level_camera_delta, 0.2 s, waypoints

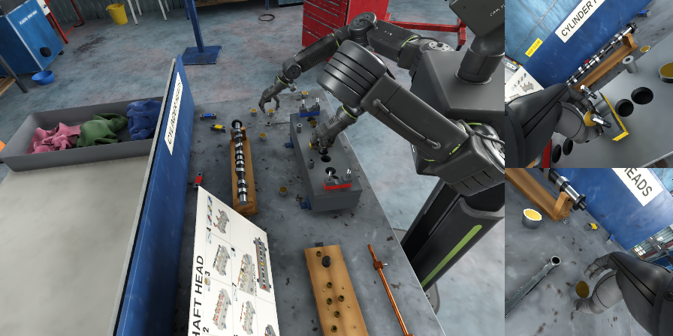R 17 738 1046, 0 100 0, -100 0 -9, 43, tips 12 12 105, 20 67 106, 6 67 105, -9 34 55, -18 33 50. L 176 625 665, 0 100 0, 99 0 16, 23, tips 13 -20 104, 20 -56 105, 5 -56 105, -9 -36 47, -18 -35 43. Base. Camera 773, -6 73 68, 100 9 0

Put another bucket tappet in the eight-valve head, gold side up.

R502510500500500500491t500505500i500494500m500495500l500500500 L500510500500500500485t502481494i499510497m500509497r500500500l500500500 B500500500
